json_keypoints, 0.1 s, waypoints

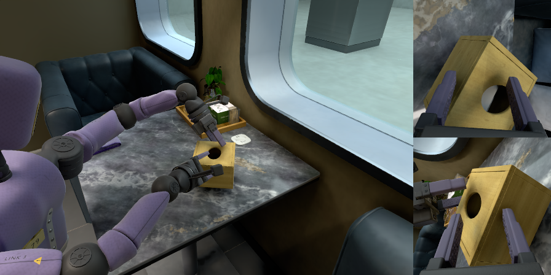R 433 300 124, 34 91 -22, 53 -38 -76, 45. L 435 411 125, 59 -16 -79, 49 -71 51, 57. Camera 593 -293 605, -22 81 -54, 97 25 -2
{"right": {"points": [391.9, 190.4, 150.2, 415.9, 312.4, 148.8, 450.4, 287.7, 99.4]}, "left": {"points": [364.2, 430.1, 220.2, 453.7, 383.3, 144.8, 416.1, 438.1, 105.7]}}

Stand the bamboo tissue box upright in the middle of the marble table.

{"right": {"points": [356.4, 200.7, 157.2, 374.2, 323.6, 156.8, 409.2, 301.7, 107.9]}, "left": {"points": [324.5, 432.4, 227.6, 415.3, 387.5, 153.1, 376.9, 438.7, 113.4]}}
